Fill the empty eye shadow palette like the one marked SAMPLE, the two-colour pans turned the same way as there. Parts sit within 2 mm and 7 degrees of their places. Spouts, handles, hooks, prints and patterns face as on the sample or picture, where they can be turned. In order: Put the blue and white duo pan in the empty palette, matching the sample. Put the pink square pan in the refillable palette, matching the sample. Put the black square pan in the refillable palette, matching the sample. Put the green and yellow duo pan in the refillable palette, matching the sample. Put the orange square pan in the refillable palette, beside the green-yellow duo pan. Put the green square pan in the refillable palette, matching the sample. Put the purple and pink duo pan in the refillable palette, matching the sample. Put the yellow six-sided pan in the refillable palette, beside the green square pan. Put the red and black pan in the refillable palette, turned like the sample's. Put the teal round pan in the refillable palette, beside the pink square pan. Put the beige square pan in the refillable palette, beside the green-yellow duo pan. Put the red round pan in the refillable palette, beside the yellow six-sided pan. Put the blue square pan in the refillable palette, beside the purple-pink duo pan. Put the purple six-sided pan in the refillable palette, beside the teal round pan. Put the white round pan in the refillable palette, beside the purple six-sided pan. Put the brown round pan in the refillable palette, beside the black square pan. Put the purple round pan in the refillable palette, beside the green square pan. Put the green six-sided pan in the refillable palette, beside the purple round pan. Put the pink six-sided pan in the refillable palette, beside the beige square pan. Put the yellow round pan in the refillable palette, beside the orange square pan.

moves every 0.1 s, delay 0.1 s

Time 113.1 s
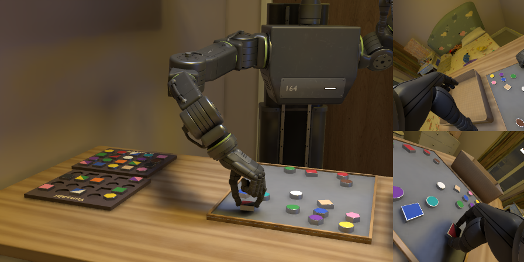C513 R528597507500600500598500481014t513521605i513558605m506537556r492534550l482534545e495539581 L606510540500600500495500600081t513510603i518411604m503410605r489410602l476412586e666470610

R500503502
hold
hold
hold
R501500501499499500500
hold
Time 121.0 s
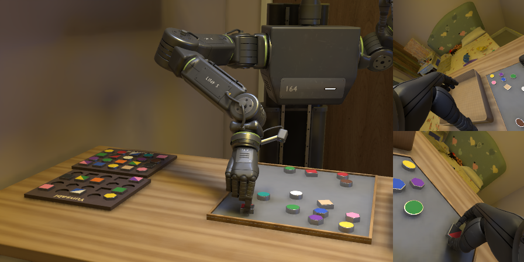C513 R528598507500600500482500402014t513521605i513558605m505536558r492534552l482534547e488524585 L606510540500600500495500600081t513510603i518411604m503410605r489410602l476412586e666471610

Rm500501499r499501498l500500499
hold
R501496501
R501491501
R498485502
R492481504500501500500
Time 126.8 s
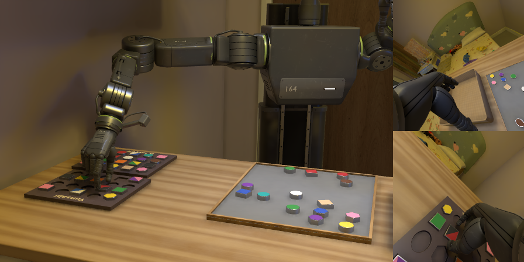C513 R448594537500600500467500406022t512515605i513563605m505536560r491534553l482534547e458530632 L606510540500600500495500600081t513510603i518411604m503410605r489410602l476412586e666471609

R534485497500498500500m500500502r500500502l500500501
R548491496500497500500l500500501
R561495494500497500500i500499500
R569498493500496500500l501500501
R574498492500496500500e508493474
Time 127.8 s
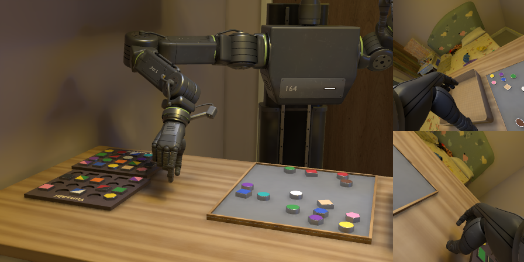C513 R494590531500600500475500403023t513515605i513563605m505536563r491534556l482533550e464525615 L606510540500600500495500600081t513510603i518411604m503410605r489410602l476412586e666471609

R575499493500496500500e527491453
R575500493500496500500e531494452
R572502493500496500500e536495452
R565505494
R555508495500497499500
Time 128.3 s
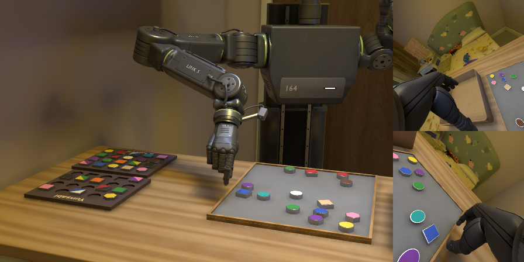C513 R524590527499600500480500402023t513515605i513563605m505536563r491534556l482533550e476523597 L606510540500600500495500600081t513510603i518411604m503410605r489410602l476412586e666471609

R542509496500497499500
R528510498
R517508499
R508506500499499500500
hold
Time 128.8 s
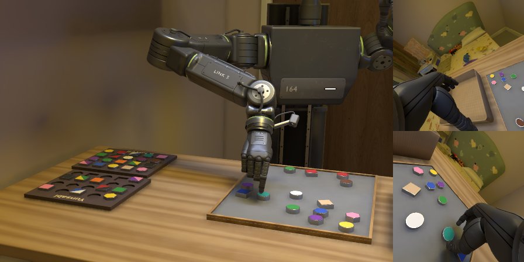C513 R538594526500600501483501401023t513515605i513563605m505536563r491534556l482533550e483524589 L606510540500600500495500600081t513510603i518411604m503410605r489410602l476412586e666471609

hold
hold
hold
R501503502
R501507502500499500500t500503500i500498500
R501509502t500506499i500495499m500500499r500500499
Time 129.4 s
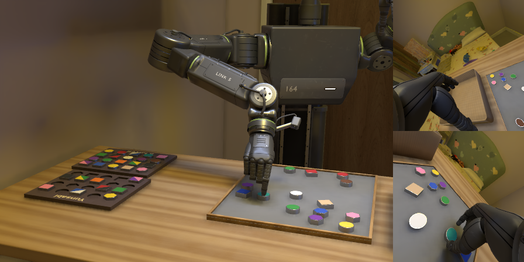C513 R539595526500600500483500401023t513515605i513563605m505536563r491534556l482533550e483525589 L606510540500600500495500600081t513510603i518411604m503410605r489410602l476412586e666471609

R501508501t500502500i500498500m499500500r500501500
R501505501r500501500
Rr500500501
Rr500499500
Rt500503500i500497500m501500500
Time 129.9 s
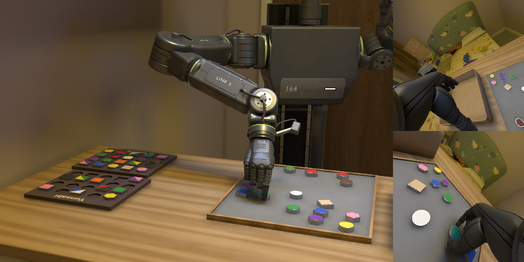C513 R539598526500600500484500401019t513517605i513561605m505536562r492534556l482533550e483526589 L606510540500600500495500600081t513510603i518411604m503410605r489410602l476412586e666471609

Rt500506500i500495500
Ri500495500
Rt500502500i500498500
Rt500506498i500494498m500500499r500501499l501500499
Rm500500497r500500497l501500498
Rt500508498i501492498
Ri501493499m500500497l500500498
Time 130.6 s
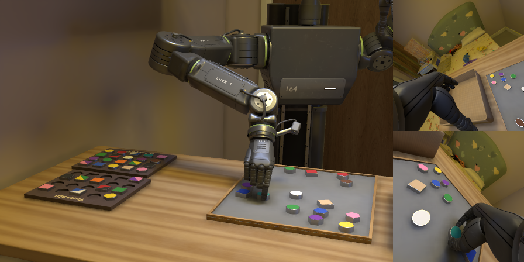C513 R539598526500600500484500401014t513521604i512558605m506536560r492533553l482533548e483526589 L606510540500600500495500600081t513510603i518411604m503410605r489410602l476412586e666471609

Rm500500497r500500498l500500498
Rr500500498
hold
Rm500501498r500501498l500501499
hold
R500496501
R500491501
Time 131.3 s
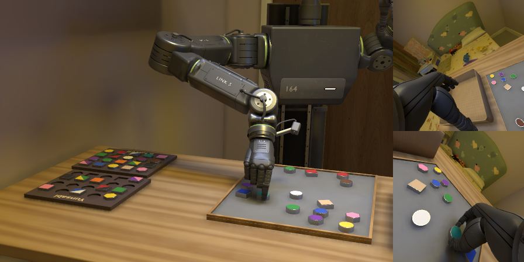C513 R539598526500600500484500401015t512521604i513558605m506537555r492534550l482534546e483526589 L606510540500600500495500600081t513510603i518411604m503410605r489410602l476412586e666471609

R497485501500501500500
R492481501500502500500e494489506
R481481502500504500500e489489511
R468483503500506500500e482492518
R454487505500508500500e475496526
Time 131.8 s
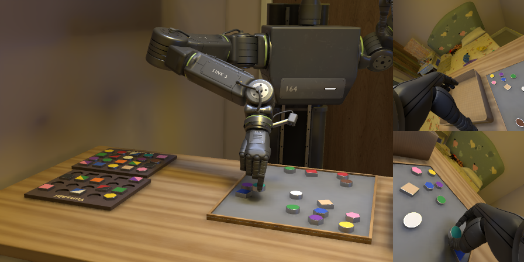C513 R534591526500600500480500402015t512521604i513558605m506538555r492534550l482534546e480523592 L606510540500600500495500600081t513510603i518411604m503410605r489410602l476412586e666471609

R441492505500509500500e472499532
R432496506500509500500
R428498506500509500500
R427499506500509501500
R427499506500509501500
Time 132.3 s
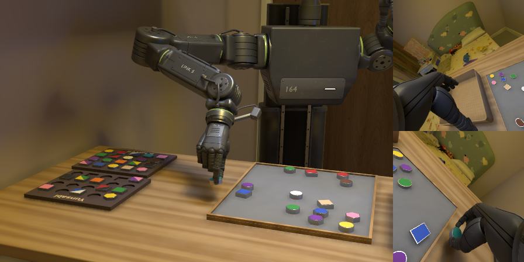C513 R507589528501600500469500405013t512521604i513557605m506537555r492534550l482534546e468524607 L606510540500600500495500600081t513510603i518411604m503410605r489410602l476412586e666471609

R427499506500510501500
R427499506500510500500e485505532
R427499506500509500500e488504528
R427499506500509501500e490504525
R427500506500509501500e493504520
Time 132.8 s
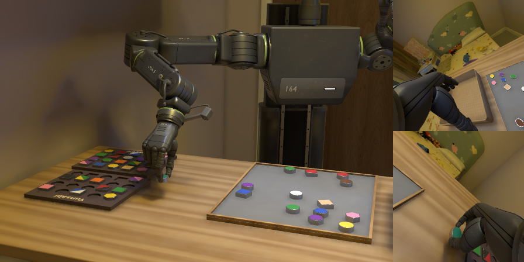C513 R477590530501600500457500410013t512522604i513557605m506537555r492534550l482534546e461527621 L606510540500600500495500600081t513510603i518411604m503410605r489410602l476412586e666471609

R427499506500509501500
R427499506500509501500
R427498506500510501500
R428499506500510501500
R430499506500509501500
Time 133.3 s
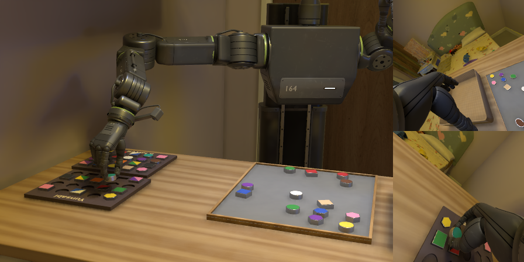C513 R447590532501600500445501416013t512522604i513557605m506537555r492534550l482534546e460528626 L606510540500600500495500600081t513510603i518411604m503410605r489410602l476412586e666471609

R437501506500509501500
R447505505500508501500
R461508503499507501500
R474509502499505501500
R486508501499504501500
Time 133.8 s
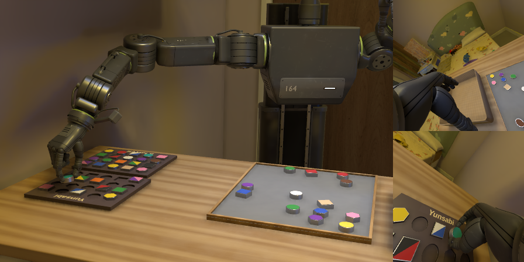C513 R426592534500600500437500423013t512522604i513557605m506537555r492534550l482534546e461529623 L606510540500600500495500600081t513510603i518411604m503410605r489410602l476412586e666471609

R494506501
R498504501500501500500
R501503501
hold
hold
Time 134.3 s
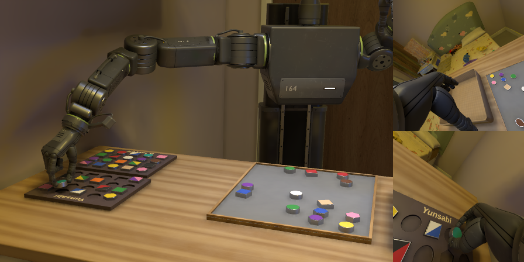C513 R424595534500600500435500424013t512522604i513557605m506537555r492534550l482534546e461529621 L606510540500600500495500600081t513510603i518411604m503410605r489410602l476412586e666471609

R501499501
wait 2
R502500500
R503502499
R503505499
R502507500
R501506501t502506499r500501499l500500499
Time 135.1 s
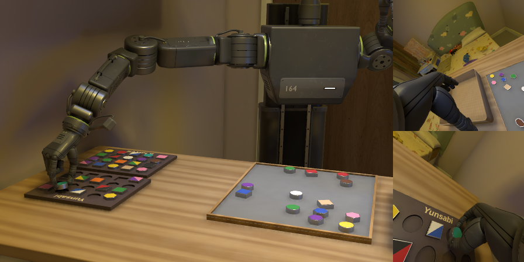C513 R425596533500600500435500424013t512522604i513557605m506537555r492534550l482534546e461530620 L606510540500600500495500600081t513510603i518411604m503410605r489410602l476412586e666471609

R501504501
R501502501
hold
hold
hold
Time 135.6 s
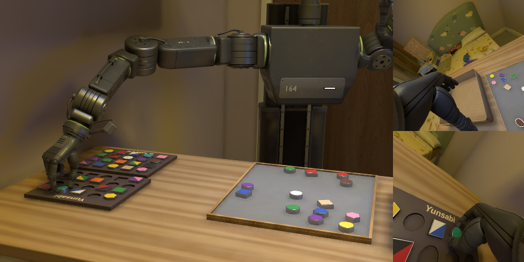C513 R425598533500600500435500424013t514521604i513557605m506537555r492535549l482534545e462530620 L606510540500600500495500600081t513510603i518411604m503410605r489410602l476412586e666471609

Rt500503499i501497499
Rt499500500i501500500
Rt500499500i500501500
Rt500499500i499502500
Rt500498500i499503500
Rt500497500i500503500
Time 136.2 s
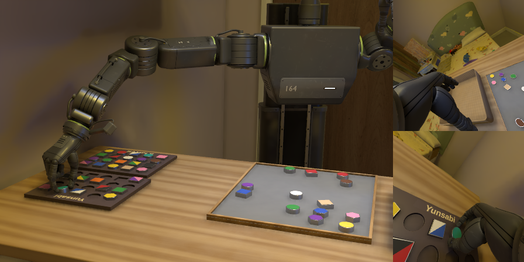C513 R425598533500600500435500424016t513520604i513559605m506537555r492535549l482534545e462530620 L606510540500600500495500600081t513510603i518411604m503410605r489410602l476412586e666471609

Ri500504500
Ri500504500
hold
hold
R501498501
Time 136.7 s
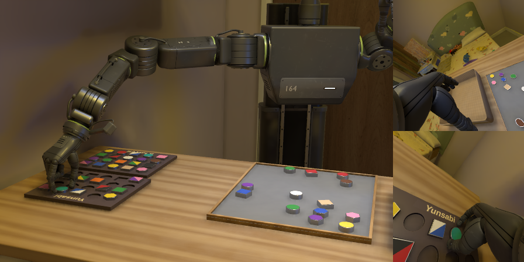C513 R425598533500600500435500424021t513517604i512563605m506537555r492535549l482534545e462530620 L606510540500600500495500600081t513510603i518411604m503410605r489410602l476412586e666471609

R501496501
R501492501e499496500
R502487502i500499500m500499503r500500502l500500501e498495502
R505483501500499500500t500498500i500500501m500499504r500500503e499495505
R509480500500498500500i500500501m500500505r500500503l501498503e499496506
R519481499500495500500i500501500m500500504r500500503e499496507
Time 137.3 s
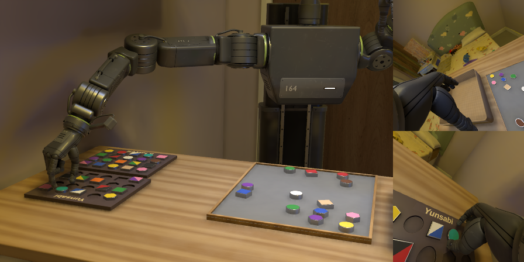C513 R426593533500600500436500423022t513516604i512564606m506537559r492535552l482533546e461529621 L606510540500600500495500600081t513510603i518411604m503410605r489410602l476412586e666471609

R532486497500493500500t499499500i500500499l501499502e498497508
R547491495500491500500l500500501e498497507
R559495494500490500500r500500501l500500501
R567497493500489500500l500500501
R571498492500489500500
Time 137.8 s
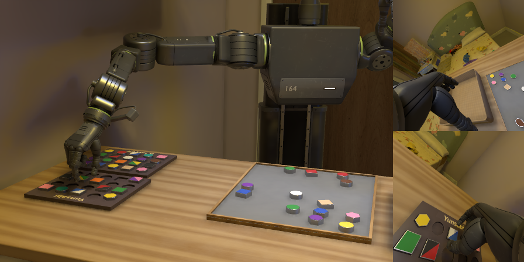C513 R447590531500600500447500415023t512515604i512564605m506537562r492535554l482532549e460528624 L606510540500600500495500600081t513510603i518411604m503410605r489410602l476412586e666471609

R572499492500489500500r500499501l500500501
R572499492500489500500
R572499492500489499500l500501501e507494482
R572499492500489499500e509491479
R573498492500489499500
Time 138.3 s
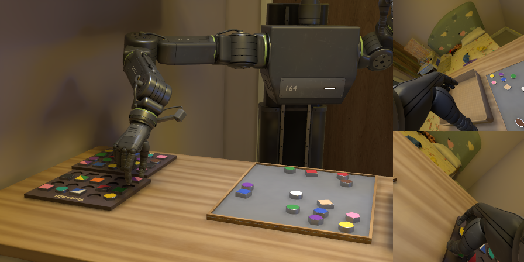C513 R476590527500600500460500408023t512515604i512564605m506537562r492534555l482533550e462526619 L606510540500600500495500600081t513510603i518411604m503410605r489410602l476412586e666470609

R573499492500489500500
R573499492500489500500
R572499492500489500500
R572499492500489499500
R572499492500489499500e525493463
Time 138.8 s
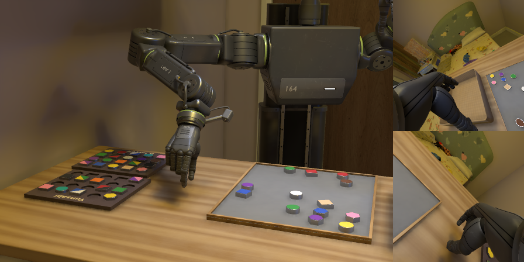C513 R505590523499600500475500403023t512515604i512564605m506537562r492534555l482533550e468524607 L606510540500600500495500600081t513510603i518411604m503410605r489410602l476412586e666471609

R572499493500489499500e528492463
R572499493500490499500
R572499493500490500500
R572499492499489500500
R572499492499489500500e540498464
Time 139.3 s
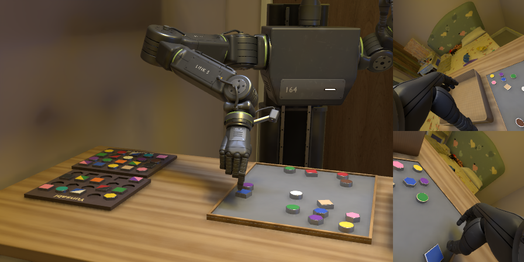C513 R531590519499600500488500401023t512515604i512564605m506537562r492534555l482533550e481522591 L606510540500600500495500600081t513510603i518411604m503410605r489410602l476412586e666471610

R572499492500489499500e544498465
R571500492500489499500e545499468
R569502493500489499500e546501471
R562504494499490500500
R553508495499490500500
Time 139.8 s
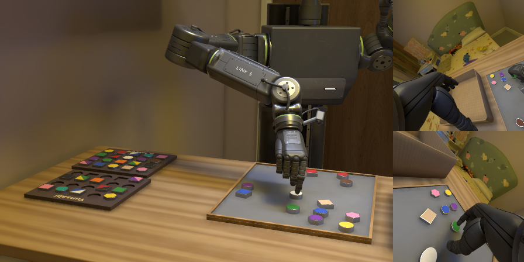C513 R559590515500600501503501400023t512515604i512564605m506537562r492534555l482533550e498521579 L606510540500600500495500600081t513510603i518411604m503410605r489410602l476412586e666471610

R540510497499492500500
R527510498500494499500
R515508499500496499500
R507505500
R502503500
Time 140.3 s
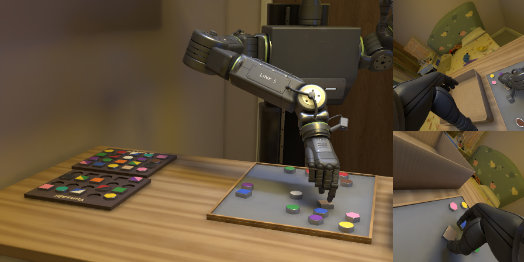C513 R570594514500600500511500401023t512515604i512564605m506537562r492534555l482533550e506525575 L606510540500600500495500600081t513510603i518411604m503410605r489410602l476412586e666471610

hold
R500500501
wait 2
R499503501500501500500
R499507501t500503500i500498500
R499510501t500504500i500497500
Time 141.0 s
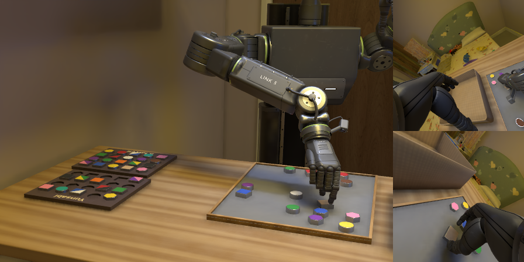C513 R570595514500600500511500401022t512515605i512563605m506537562r492534555l482533550e506525575 L606510540500600500495500600081t513510603i518411604m503410605r489410602l476412586e666471610

R500509501t501507499i501495500m500500498r500500498l500500498
Rt500501500i501500500m499500501r500500501l501500500
Ri500501500r500500501l500500501
Rl500500501
Rt500502500i500498500
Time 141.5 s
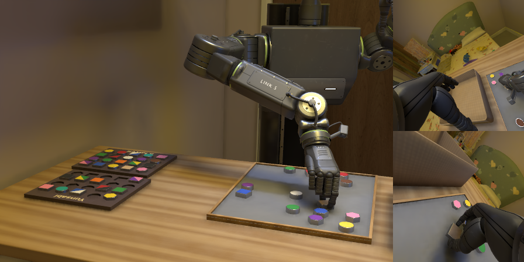C513 R570598514500600500511500401018t513519604i513561605m505536563r492534556l482533550e507527575 L606510540500600500495500600081t513510603i518411604m503410605r489410602l476412586e666471610

Rt500505500i500496500
hold
Rt500504500i500496500
Rt500503499i500497499m500500499r500500499
Rt500505499i500495499m500500497r500500498l500500498
Rr500500497
Rt500506499i500494499m501500497l501500498
Rm501500497r500500498l501500498
Rr500500498
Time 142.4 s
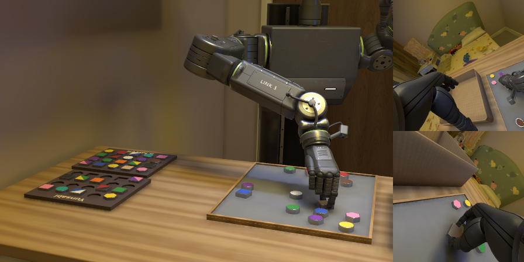C513 R570598514500600500511500401013t512522605i512559605m506537558r492534552l483533548e507527575 L606510540500600500495500600081t513510603i518411604m503410605r489410602l476412586e666471610

Rm500500498r500500498l500500498
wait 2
R500494501m500501499r499501499l500501499
R499488502500501500500
R495482503
R488480505500502500500
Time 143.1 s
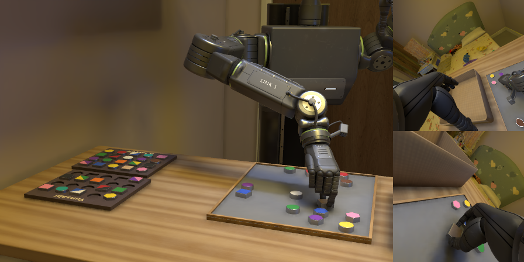C513 R570596514500600500510500401014t512522605i512559605m506537556r491534550l482534545e506526575 L606510540500600500495500600081t513510603i518411604m503410605r489410602l476412586e666471610

R476481509500504500500e479486510
R464484514500505500500e470487515
R452489519500505500500e460489522
R442494522500506501500
R437498524500506501500
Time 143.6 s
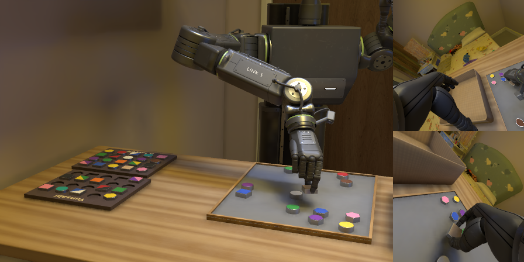C513 R558590519500600500505500400014t512522605i512559605m506537556r491535550l482534545e493521582 L606510540500600500495500600081t513510603i518411604m503410605r489410602l476412586e666471610

R434499525500506500500
R434500526500506500500
R433500526501506500500e455503546
R434500525501506501500e459502548
R434499525501506501500e462504551
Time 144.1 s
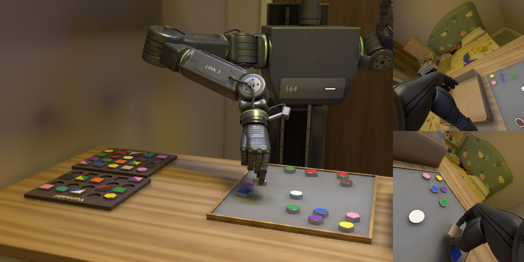C513 R531589528501600500496500400014t512522605i512559605m506537556r491535550l482534545e473522600 L606510540500600500495500600081t513510603i518411604m503410605r489410602l476412586e666471610

R434499525500505500500e466508553
R434500525500505500500
R434500525500506500500
R435500526501506501500
R435499526501506501500
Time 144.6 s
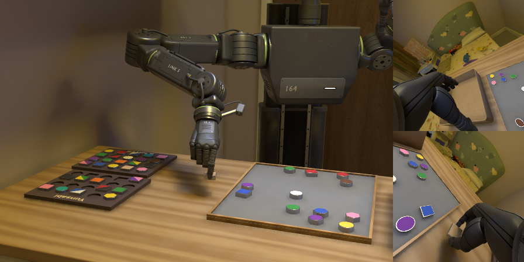C513 R504590538501600500489500401014t512522605i512559605m506537556r491535550l482534545e461527623 L606510540500600500495500600081t513510603i518411604m503410605r489410602l476412586e666471609

R435499526501506501500
R434499525500506501500
R434499525500506500500
R434500525500506500500e498516544
R435499525500506500500
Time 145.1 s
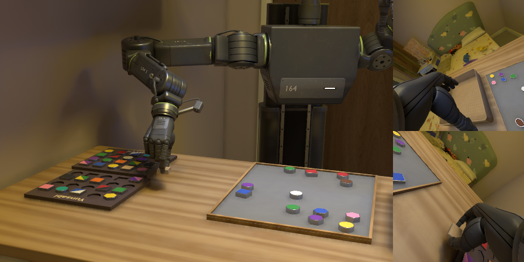C513 R477589548501600500481500402014t512522605i512559605m506537556r491535550l482534545e457533644 L606510540500600500495500600081t513510603i518411604m503410605r489410602l476412586e666471609

R435500525500506501500
R435499525500506501500
R437499525500506501500
R440500524500506500500e503509520
R448503521500505501500
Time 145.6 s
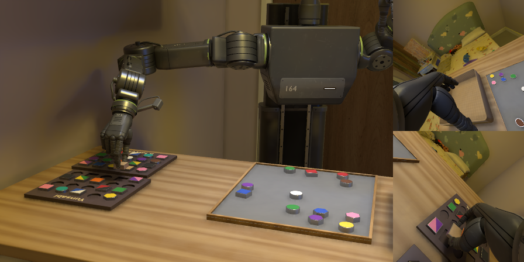C513 R450590558500600500473500404014t512522605i512559605m506537556r491535550l482534545e458537656 L606510540500600500495500600081t513510603i518411604m503410605r489410602l476412586e666471609

R458507517500505501500
R471509512
R482509508500503500500t499506498i501494499
R491508504
R497506502
